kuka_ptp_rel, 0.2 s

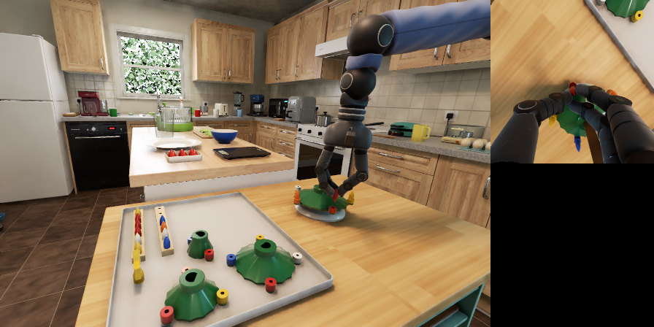R joints 113 56 -117 127 -74 4 135, 606 -308 105, 3 4 -100, 92 40 4, 0, tips 0 -11 175, 15 14 178, -15 5 175. Torso joints 663. Base. Camera 370 261 318, 69 -67 -26, -69 -72 3

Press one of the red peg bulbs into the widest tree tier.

PTP_REL {A1 -0.36, A2 -0.07, A3 -0.09, A4 -0.15, A5 0.09, A6 -0.14, A7 -0.05}
SET_index({index_x 0.0, index_y -1.1, index_z -0.5})
